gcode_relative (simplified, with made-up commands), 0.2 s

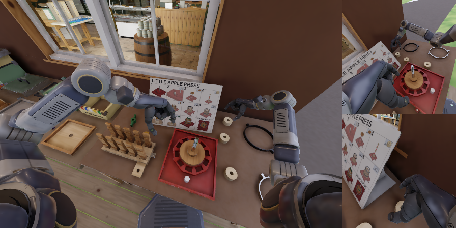R 551 -371 124, -9 40 -91, 97 22 0, 49, tips 15 3 125, 15 91 125, 6 44 75, -10 40 66, -21 39 60. L 336 16 317, -31 -24 -92, -60 80 0, 42, tips 15 -8 124, 15 -86 126, 6 -43 74, -10 -40 66, -22 -39 60. Base. Camera 111 -3 641, 65 -2 -76, -2 -100 0

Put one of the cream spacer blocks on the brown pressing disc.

T1 G91 G1 X8.2 Y-16.0 Z-36.0 A2.2 B0.7 C-0.7 S49.0
T2 G91 G1 X2.3 Y43.8 Z7.7 A0.6 B-1.5 C-3.9 S41.7
